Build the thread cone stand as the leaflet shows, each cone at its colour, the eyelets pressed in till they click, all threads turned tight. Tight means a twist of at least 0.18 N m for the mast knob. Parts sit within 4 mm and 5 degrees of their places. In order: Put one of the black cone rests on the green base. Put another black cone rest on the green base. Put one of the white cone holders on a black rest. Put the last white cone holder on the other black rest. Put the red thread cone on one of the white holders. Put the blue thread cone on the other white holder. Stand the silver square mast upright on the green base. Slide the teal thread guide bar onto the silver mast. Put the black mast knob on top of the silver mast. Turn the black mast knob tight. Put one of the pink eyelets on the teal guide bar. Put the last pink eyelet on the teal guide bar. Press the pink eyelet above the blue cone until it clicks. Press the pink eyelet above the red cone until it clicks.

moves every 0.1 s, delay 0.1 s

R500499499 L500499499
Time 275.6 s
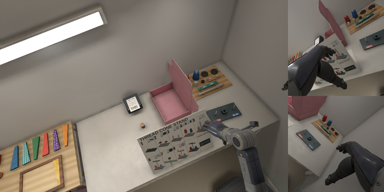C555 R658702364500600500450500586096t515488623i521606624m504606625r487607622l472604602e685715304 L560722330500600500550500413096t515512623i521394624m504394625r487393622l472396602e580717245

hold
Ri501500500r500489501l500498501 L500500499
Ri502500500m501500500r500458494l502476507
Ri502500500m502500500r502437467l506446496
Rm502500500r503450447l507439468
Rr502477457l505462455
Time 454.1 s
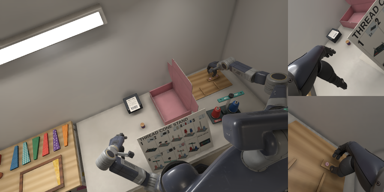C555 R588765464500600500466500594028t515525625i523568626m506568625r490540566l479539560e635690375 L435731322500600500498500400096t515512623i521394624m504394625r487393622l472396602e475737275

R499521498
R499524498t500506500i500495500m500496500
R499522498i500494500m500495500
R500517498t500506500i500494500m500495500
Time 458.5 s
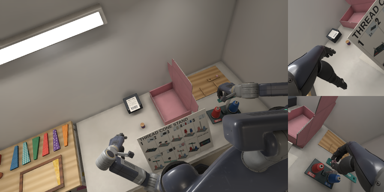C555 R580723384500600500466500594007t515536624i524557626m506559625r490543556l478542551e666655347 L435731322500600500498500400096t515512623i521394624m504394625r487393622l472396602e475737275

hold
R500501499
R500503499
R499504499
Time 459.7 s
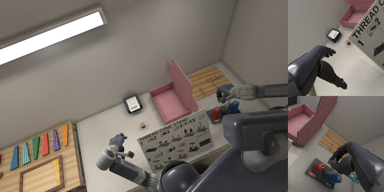C555 R580727384500600500466500594007t515536625i524557625m506559625r490543556l478542551e666658348 L435731321500600500498500400096t515512623i521394624m504394625r487393622l472396602e475737275

hold
Rt501505499i500497500m500498500
R500499499t501500500i501500500m499500500
Rt500499500i500501500m500501500
Rt500498500i500503500m500503500
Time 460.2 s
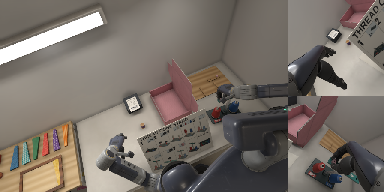C555 R580726384500600500466500594010t515534625i524558626m506560625r490543556l478542551e666657349 L435731322500600500498500400096t515512623i521394624m504394625r487393622l472396602e475737275

Rt500497500i500504500m501504500
Rt500492500i500509500m500508500r500499502l500499501
Rm500506500r500496504l501497503
Rm500503500r500499505l500499504
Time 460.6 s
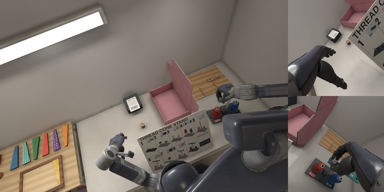C555 R580727384500600500466500594021t515529625i524564626m507566625r490543557l478541551e666657349 L435731322500600500498500400096t515512623i521394624m504394625r487393622l472396602e475737275

Rt500499500r500499503l501499503
Rr500501505l500501504
Rl501499504
Rl501499504
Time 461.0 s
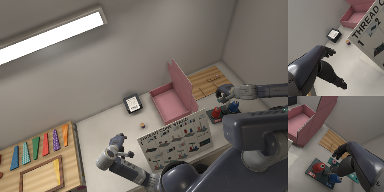C555 R580727384500600500466500594026t515526625i524568626m507568625r490541563l478540556e666657349 L435731322500600500498500400096t515512623i521394624m504394625r487393622l472396602e475737275

Rr500500502
Rl500500501
Rr500499501
Rr500499501
hold
R501496501t500499500m500501500
R502489505
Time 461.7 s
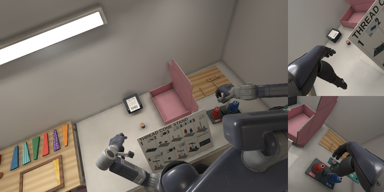C555 R580726384500600500466500594026t515526625i524568626m507568625r490540566l479539560e666657349 L435731322500600500498500400096t515512623i521394624m504394625r487393622l472396602e475737275

R505488516500501500500e499488497
R510493531500502500500e498492499
R513497543500503500500e498499503
R515499549501503500500e496502507
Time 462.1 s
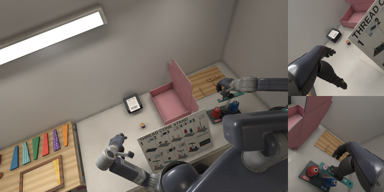C555 R582723394500600500468501595028t515526625i524568626m507569625r490540566l479539560e666654347 L435731321500600500498500400096t515512623i521394624m504394625r487393622l472396602e475737275

R516500551501503500500e495503510
R516499550500503500500e493504513
R515499549500503500500e492506515
R514499550501503500500e490507517
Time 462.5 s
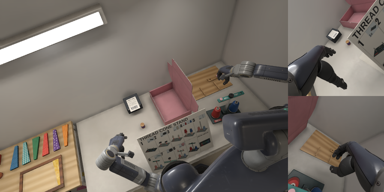C555 R589723417500600499472501596028t515526625i524568626m507569625r490540566l479539560e663655351 L435731322500600500498500400096t515512623i521394624m504394625r487393622l472396602e475737275

R515499550501503500500e489509518
R515498550501504500500e487509519
R515499550501504500500e484509521
R515501550501503500500e482511522
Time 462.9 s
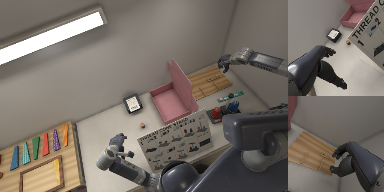C555 R595723442500600499477501597028t515526625i524568626m507569625r490540566l479539560e656659361 L435731322500600500498500400096t515512623i521394624m504394625r487393622l472396602e475738275

R515506549501503500500e480515523
R515514547501504500500e477519524
R513525541501504500500e477522521
R510536532
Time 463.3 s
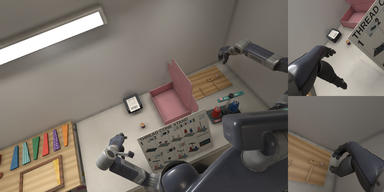C555 R600729463500600499482501598028t515526625i524568626m507569625r490540566l479539560e647667371 L435731322500600500498500400096t515512623i521394624m504394625r487393622l472396602e475738275

R507545521
R504550511
R502551504e486530505
R501549501e486526504
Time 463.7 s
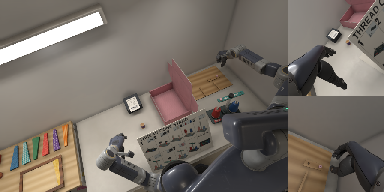C555 R602747470500600499482500598028t515526625i524568626m507569625r490540566l479539560e641678374 L435731322500600500498500400096t515512623i521394624m504394625r487393622l472396602e475738275

R500542499
R499530498
R500517498
R500506498
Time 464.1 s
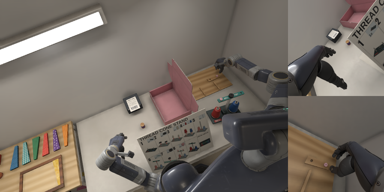C555 R602764470500600500483500598028t515526625i524568626m507569625r490540566l479539560e637688375 L435731322500600500498500400096t515512623i521394624m504394625r487393622l472396602e475738275

R500500499
hold
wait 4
R499498499
hold
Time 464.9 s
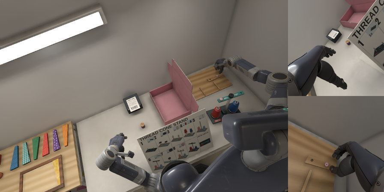C555 R602765470500600500483500598028t515526625i524568626m507569625r490540566l479539560e636689375 L435731322500600500498500400096t515512623i521394624m504394625r487393622l472396602e475738275

hold
hold
R500507498
R500515497
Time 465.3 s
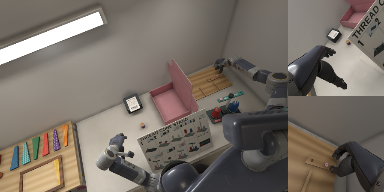C555 R602765470500600500483500598028t515526625i524568626m507569625r490540566l479539560e636689375 L435731322500600500498500400096t515512623i521394624m504394625r487393622l472396602e475738275

R500522496
R500525497500501500500t500506500i500494500m499496500
R499524498i500493500m500495500
R500518498t500506500i500493500m500495500
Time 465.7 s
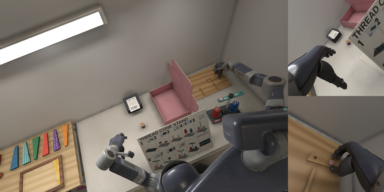C555 R602775469500600500483500599023t515528625i524565626m506567625r490540566l479539560e633694375 L435731322500600500498500400096t515512623i521394624m504394625r487393622l472396602e475738275

R501509498t500506500i499493500m500495500
Rt500506500i499493500m500495500
R500501498t500506499i500492499m500495500
Rt500501500i500497499m500495500
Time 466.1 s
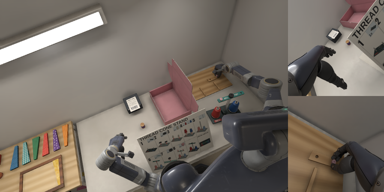C555 R602778469500600501483499599011t515534625i524559627m506560625r490540566l479539560e630697374 L435731321500600500498500400096t515512623i521394624m504394625r487393622l472396602e475738275

R500501498t500500499m500494499
Rt501506498i499495498m500499499
Rt501511497i499493498m500499499r500500499l500500499
Rt502516496i498492498m499497498r500500497l501500497
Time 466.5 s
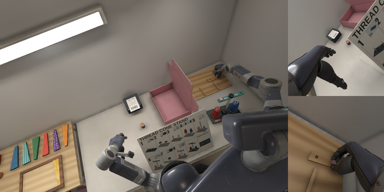C555 R602778469500600500483500599009t515533625i525556626m507558625r490540566l478539559e630698374 L435731322500600500498500400096t515512623i521394624m504394625r487393622l472396602e475738275

Rt502516495i498492498m499496498
Rm500495498r500500497l501501497
R501499498t502514496i498491497r500500497l501501497
R500492498e503492502
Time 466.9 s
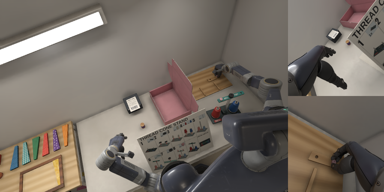C555 R602778469500600500483500599007t514535625i525556627m506558625r490540562l479539556e630698374 L435731321500600500498500400096t515512623i521394624m504394625r487393622l472396602e475738275

R500481499r500500497l500500498e508484501
R500465499
R500454498r500501497l500500498
R500447498
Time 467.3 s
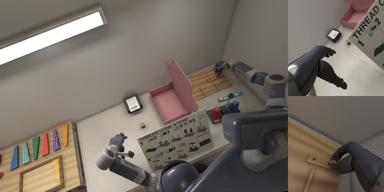C555 R602768469500600500483500599007t514535625i525556627m507558625r490540559l479540554e634692375 L435731322500600500498500400096t515512623i521394624m504394625r487393622l472396602e475737275

R500445498e513469500
R500445496r500501498l500501499e512468499
R500446492e514470494
R501449483e518470490
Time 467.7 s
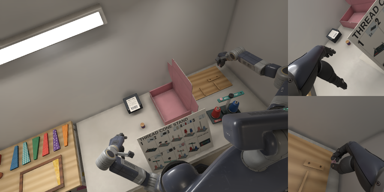C555 R602742468500600500483500599007t514535625i525556627m507558625r490542557l479541552e643675373 L435731322500600500498500400096t515512623i521394624m504394625r487393622l472396602e475737275

R502452474r499501499l500501499e521470485
R503460464e525473478
R504469457e526476474
R505480450e526480470
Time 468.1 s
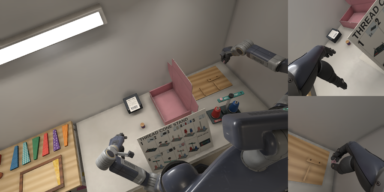C555 R603726456500600501483499599007t514535625i525556627m507558625r490542556l478542551e651665367 L435731322500600500498500400096t515512623i521394624m504394625r487393622l472396602e475738275

R505488447e525484467
R504495446499499500500e523488466
R504498445e521489464
R505500445e519492463
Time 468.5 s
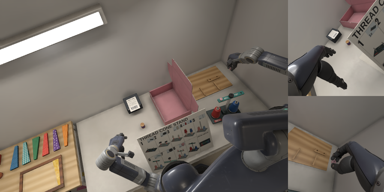C555 R606721430501600500483500599007t514535625i525556627m507558625r490542556l478542551e666656348 L435731322500600500498500400096t515512623i521394624m504394625r487393622l472396602e475737275

R505500445e517493461
R505499445e514493460
R504500446e512494459
R504500449e508494460
